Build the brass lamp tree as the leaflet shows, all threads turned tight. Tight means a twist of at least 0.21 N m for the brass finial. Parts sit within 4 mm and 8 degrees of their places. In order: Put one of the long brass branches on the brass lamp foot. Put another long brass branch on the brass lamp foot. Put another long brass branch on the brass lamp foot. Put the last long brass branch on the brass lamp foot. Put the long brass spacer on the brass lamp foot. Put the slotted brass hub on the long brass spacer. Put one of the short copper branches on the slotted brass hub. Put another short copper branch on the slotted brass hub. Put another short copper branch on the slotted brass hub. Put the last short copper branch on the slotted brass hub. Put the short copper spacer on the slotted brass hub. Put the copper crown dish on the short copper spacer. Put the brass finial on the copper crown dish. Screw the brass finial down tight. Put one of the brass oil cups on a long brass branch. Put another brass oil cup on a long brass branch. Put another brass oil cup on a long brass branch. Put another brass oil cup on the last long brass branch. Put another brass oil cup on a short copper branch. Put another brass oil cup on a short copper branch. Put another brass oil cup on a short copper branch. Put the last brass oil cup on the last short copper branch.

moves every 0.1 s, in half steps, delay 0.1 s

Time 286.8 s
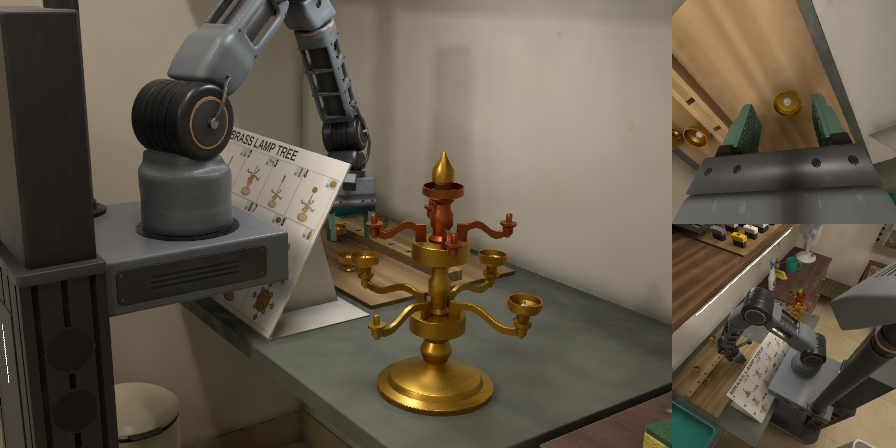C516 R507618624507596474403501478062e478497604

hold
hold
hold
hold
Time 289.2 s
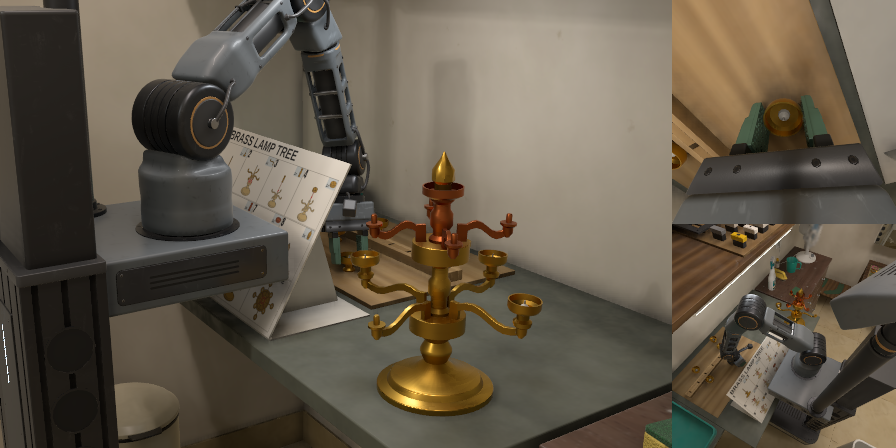C516 R507628624506597475403500477040e481503608

hold
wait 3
R500476500500502500500
R500448498500504500500
R501418492500508500500
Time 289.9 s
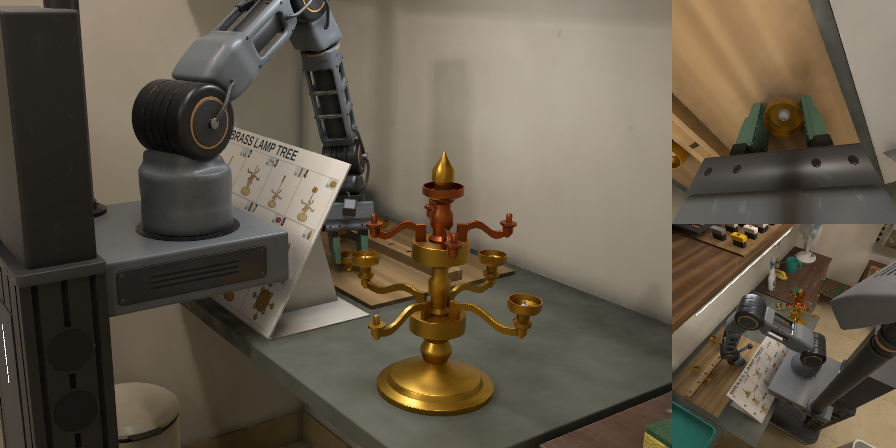C516 R507625625506597475403500478040e480500605

R500398486500512500500
R502382476500516500500
R503376464500520502500
R506376448500524502500
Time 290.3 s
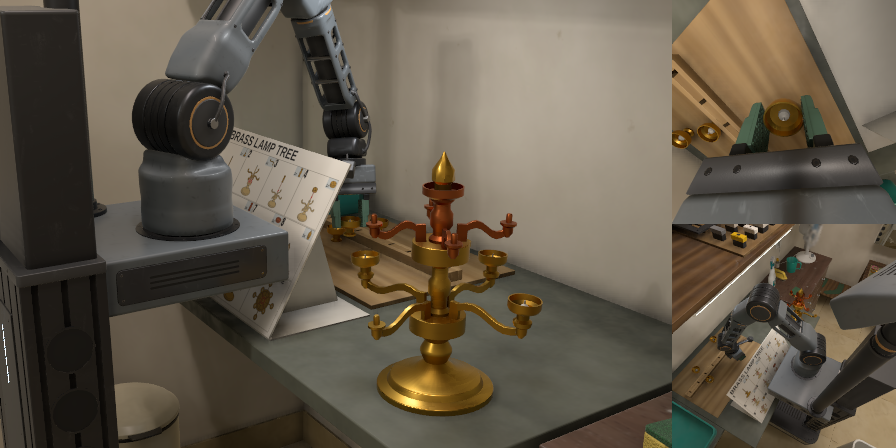C516 R507603621504597475401501487040e472485592

R505382438500526502500
R505390426500528500500
R507396416500530500500
R509404404500530502500
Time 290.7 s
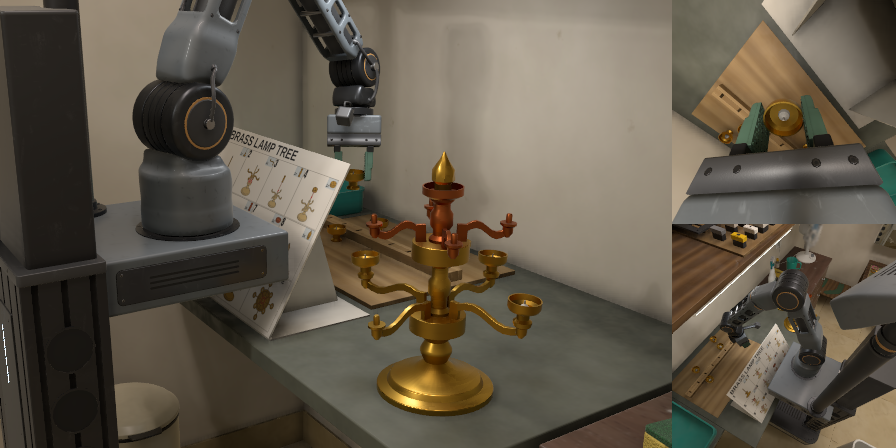C516 R508579607499597476400500506040e461474573

R512412399500532502500
R511424390498534502500
R512430384498534500500
R511440378498534500500
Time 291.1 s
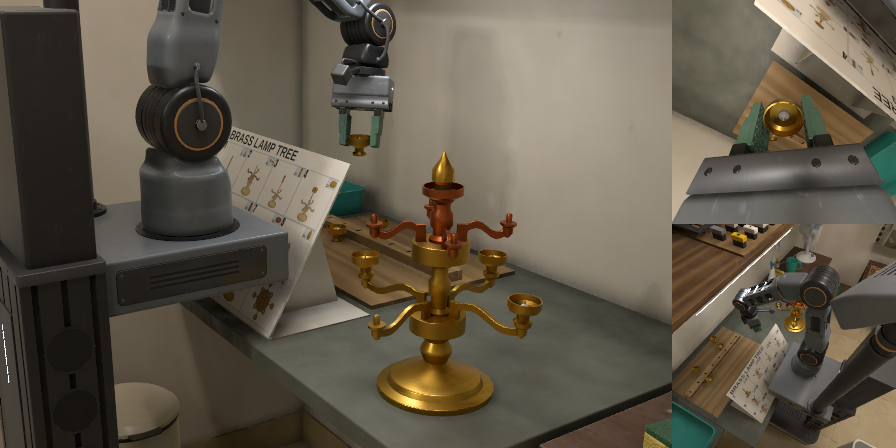C516 R510562586493597478404499528040e449471560

R511448376500534500500
R512458372500536502500
R512466370498536500500
R512476368498536500500
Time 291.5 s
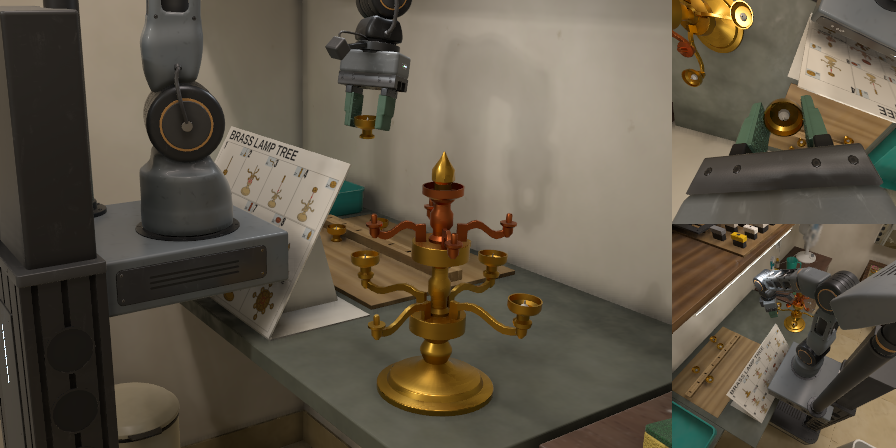C516 R512552560487597481414498551040e442470557

R510484366498536500500
R511494364500536502500
R511504364500534500500
R511518364498534500500
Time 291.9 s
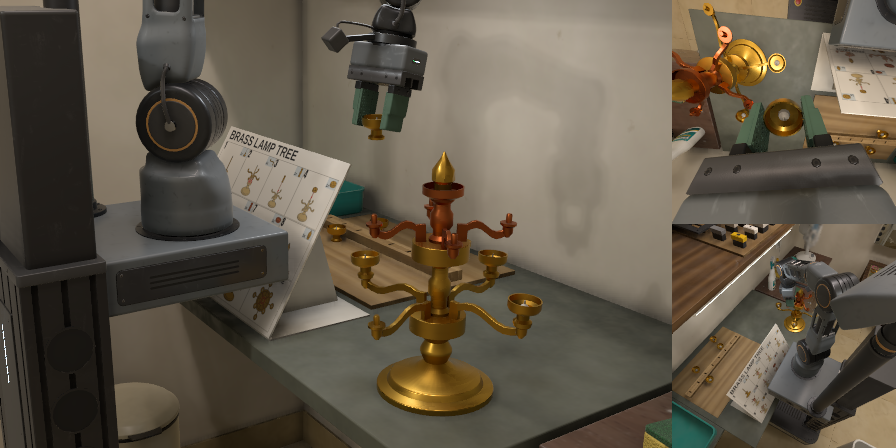C516 R514549533483597486430498571040e447471556

R508530366498534500500
R508546372498532500500
R504560379500532500500
R501578391500530500500
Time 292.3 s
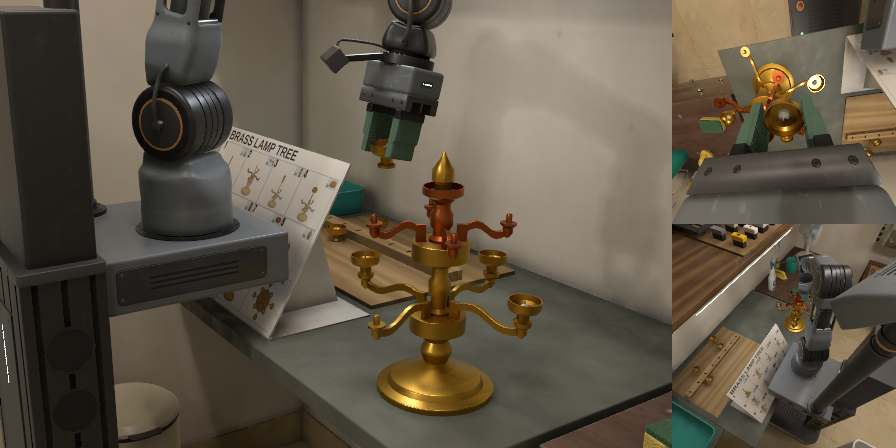C516 R516556506480598490448498586040e460473546

R498592405498528500500
R497606427498524500500
R496606449498520500500
R492588471498514498500
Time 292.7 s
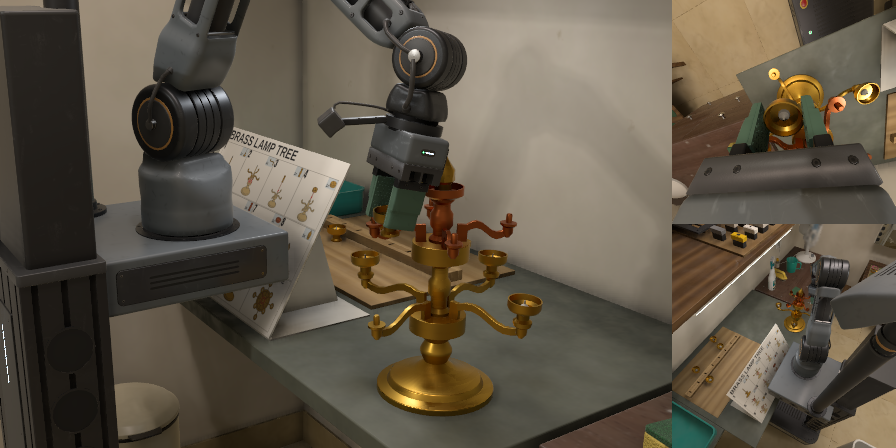C516 R516572490479598494464497593040e470478536

R494562487498508498500
R496534497500504500500
hold
R500502498
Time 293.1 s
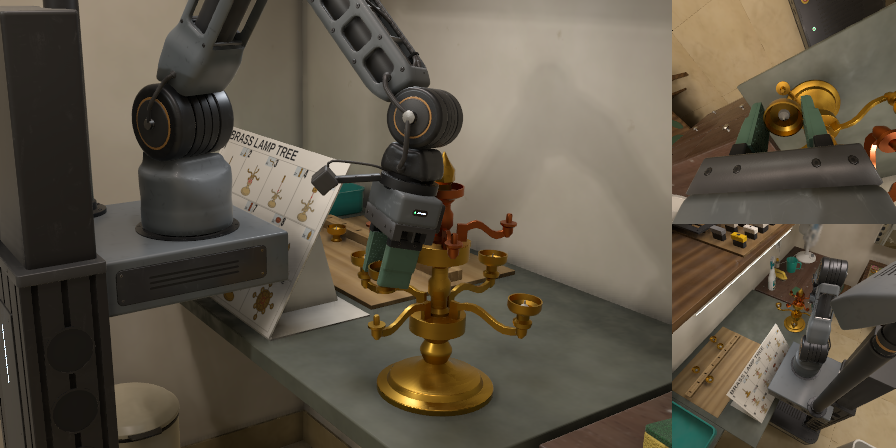C516 R515586486479598496471498596040e476483529

hold
R498502500
R492510497
R483520493500500498500
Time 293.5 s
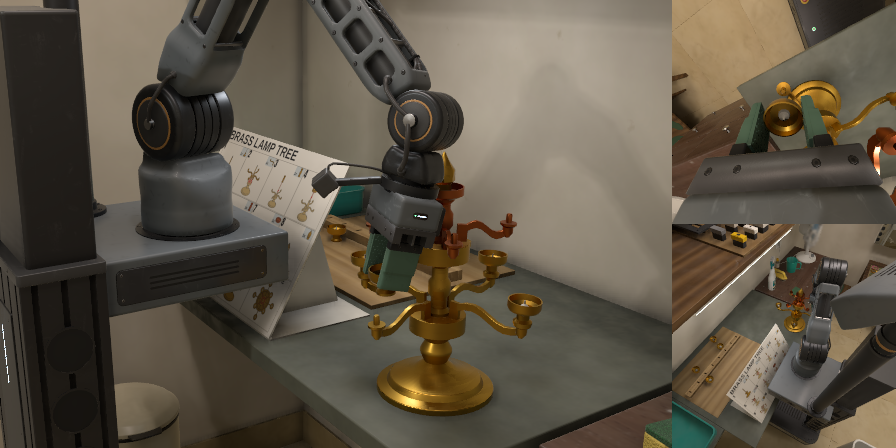C516 R514587486479598496471498596040e476483529

R485528494
R493530495
R498526500
R500518500
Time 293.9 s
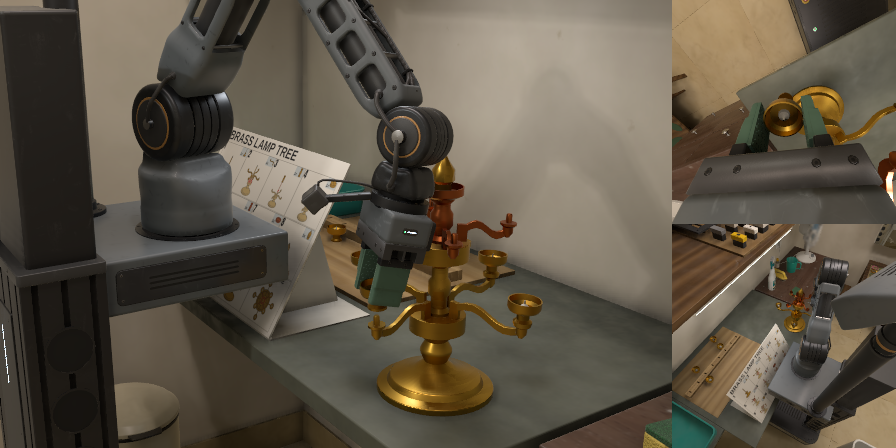C516 R512593484480598496471498596040e477485526

R500508502
hold
R500500500
hold
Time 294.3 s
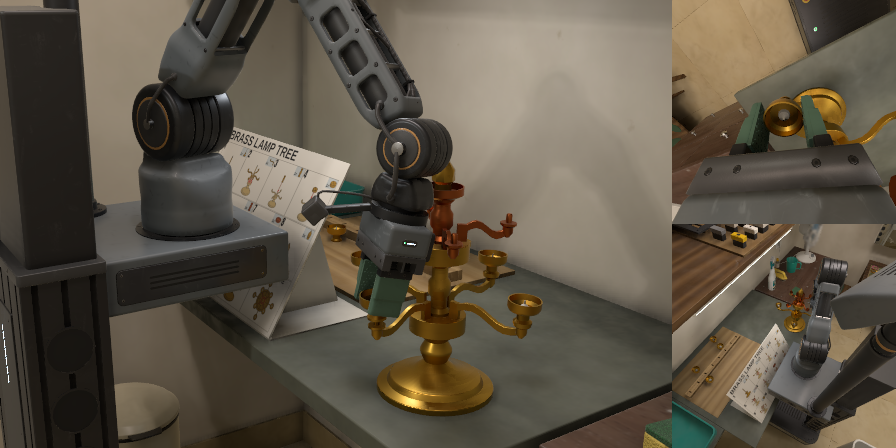C516 R512594485480598496471498596040e478486526

R500502500
R500508500
R500514502500500500514
R500512500
hold
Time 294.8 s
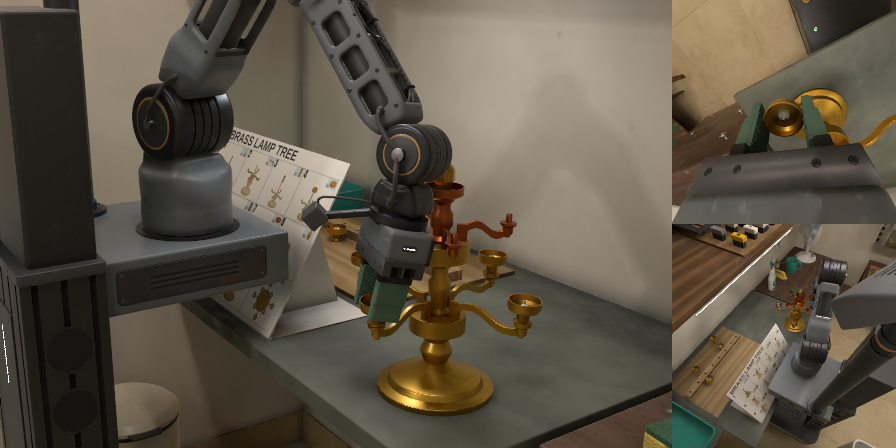C516 R512597485479598496471498596043e479487525

hold
hold
hold
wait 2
R504480501
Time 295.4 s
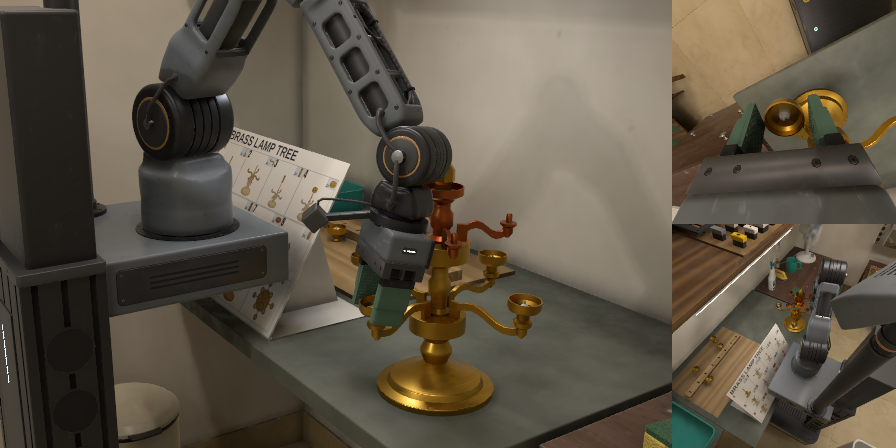C516 R512597485480598496471498596054e479487525

R506456503500498500508
R497432508500490500500
R483418516500480502500
R476406539497466504500
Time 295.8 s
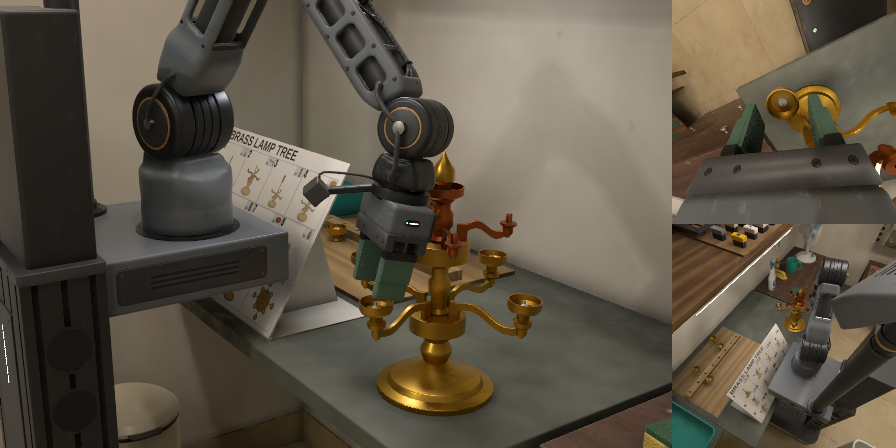C516 R511584486480598494464498593058e472481531

R478404565497452506500
R491424596497442508500
R507452614495438507500
R521478625495436507500
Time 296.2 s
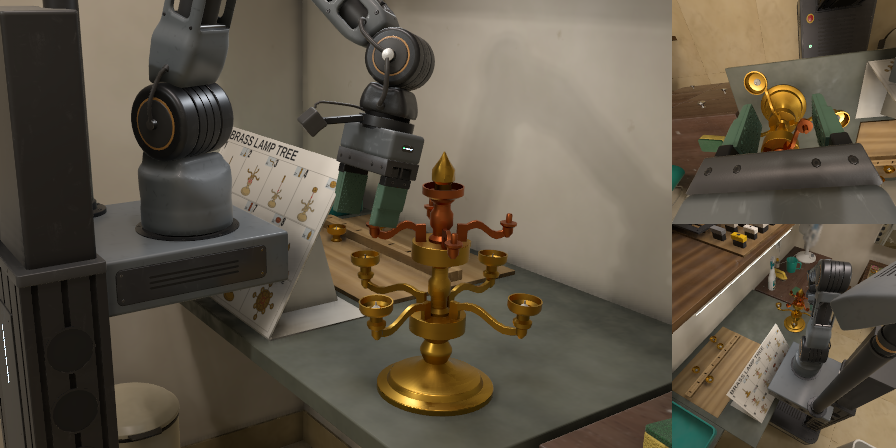C516 R509568504480596483432499573062e459473547

R531496628493434505500
R539512627493434503500
R543522626493434503500
R545530626493434503500
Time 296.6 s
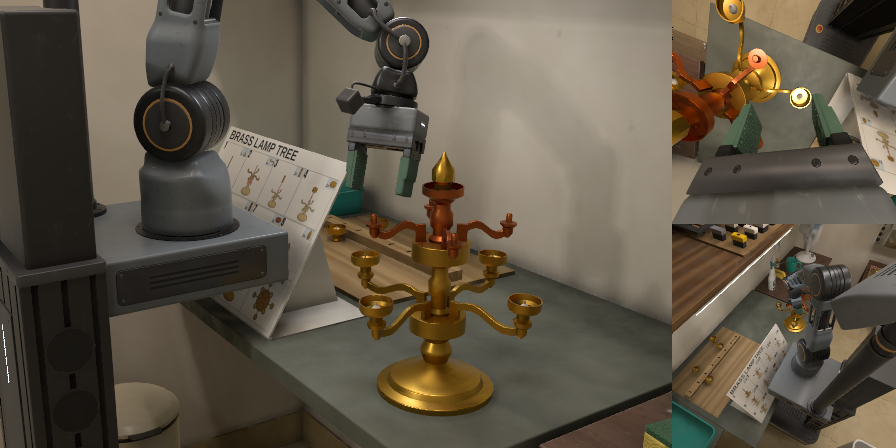C516 R516569530488594469406499534062e455471555

R548534623494434501500
R552538623494434499500
R554542624494434499500
R554546622494436499500
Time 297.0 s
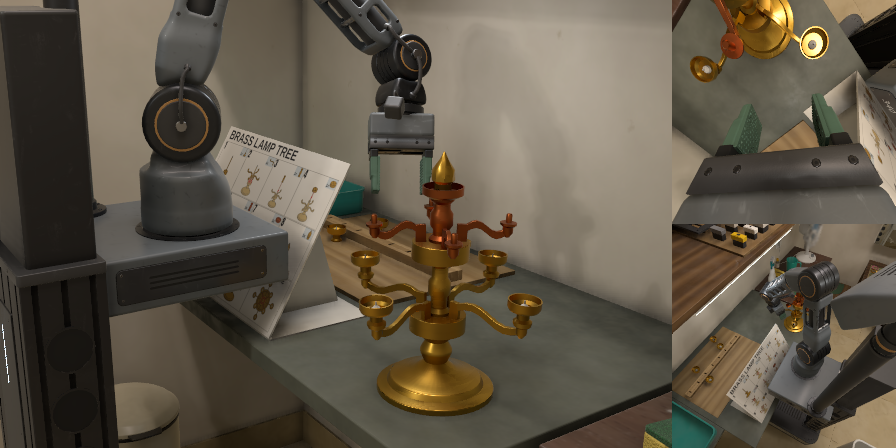C516 R527577556504592462401499487062e464473561

R552550619496438497500
R554552620497438495500
R554552622497440495500
R554552620497442495500
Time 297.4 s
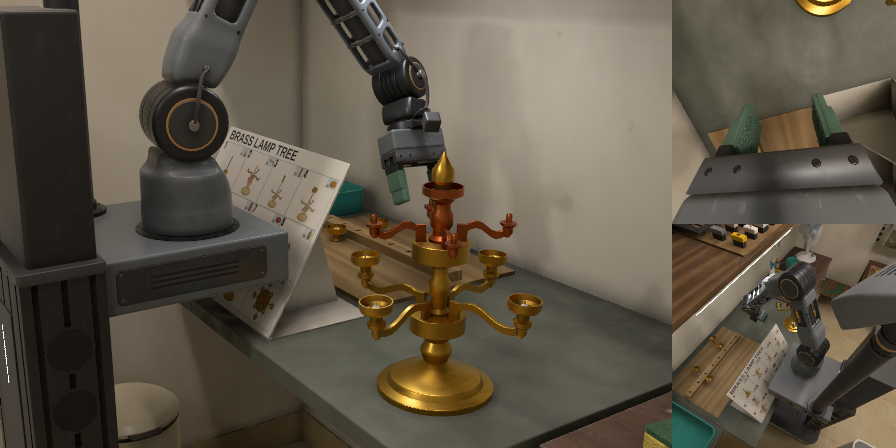C516 R537586580522590464415499447062e475479573

R554556620497444493500
R552558619497446493500
R550558619499450496500
R550558621499452496500
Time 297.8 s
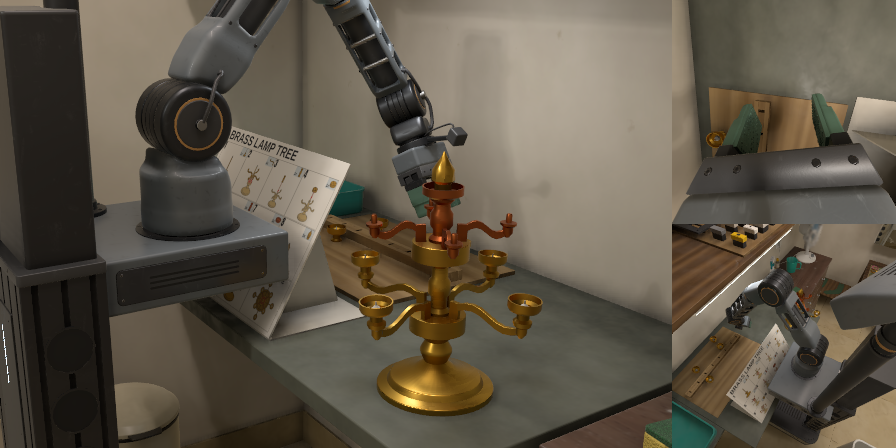C516 R548597604537588472441499419062e484489586

R550558621499456494500
R549558619501460494500
R547558618501466496500
R543558614501478496500
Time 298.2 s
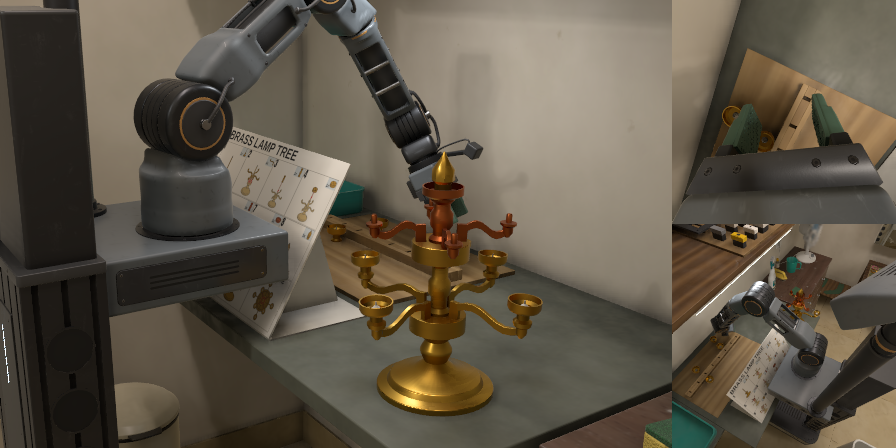C516 R558609629547587483466500406062e491504599

R537554605502488498500
R528542583
R519530560
R509518532
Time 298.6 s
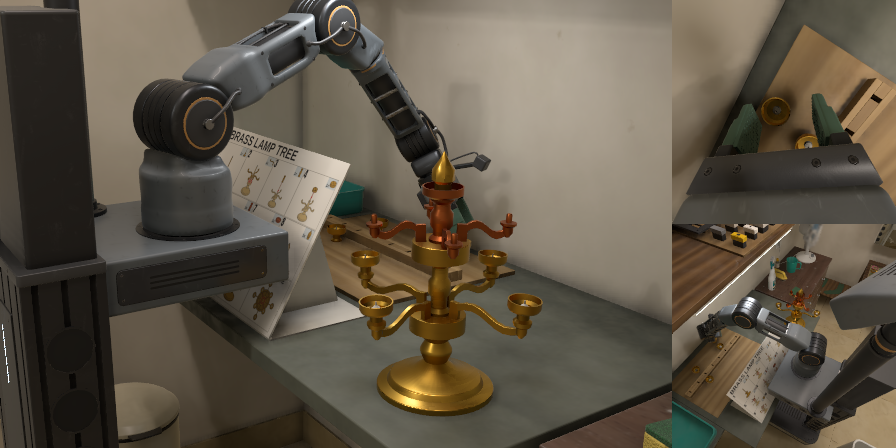C516 R564617646548587486471500404062e494519608

hold
hold
hold
R502510500
